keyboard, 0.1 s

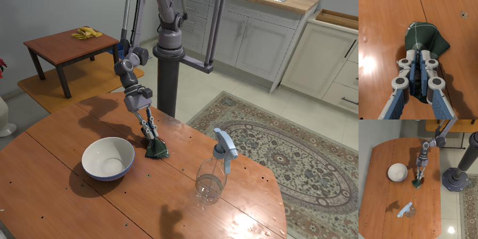R -51 540 521, 44 73 -53, -77 0 -64, 5. Camera 1377, 5 67 74, 100 -8 0

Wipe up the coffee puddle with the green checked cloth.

> x2
